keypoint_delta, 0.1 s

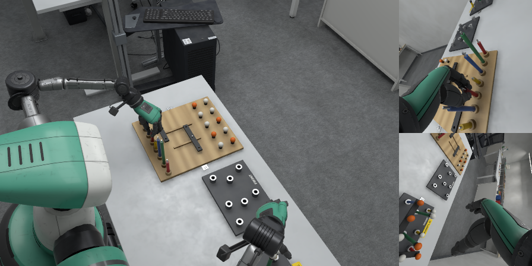R 204 882 396, 54 84 -4, -15 13 98, 96, tips 15 -12 123, 21 106 124, 4 106 125, -13 107 122, -28 104 102. L -181 1141 927, 0 100 0, -92 0 40, 2, tips 15 -38 124, 25 -56 126, 6 -55 125, -10 -40 62, -21 -39 55. Base. Camera 1211, 0 78 63, 100 -1 0

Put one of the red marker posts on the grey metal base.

R500500500 L500479500504500498496500502t501491497i498505498m500504498r500500497l501500499 B500500500
